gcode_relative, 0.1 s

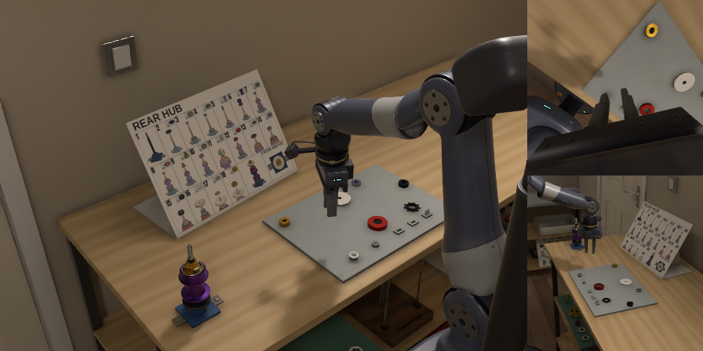R 479 -20 130, 0 1 -100, 87 -49 0, 24. Base. Camera -348 741 938, 69 -49 -54, -60 -80 -4

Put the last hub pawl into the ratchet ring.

G91 G1 X-4.1 Y-17.7 Z-2.9 A-0.1 B0.1 C-3.8 S23.8
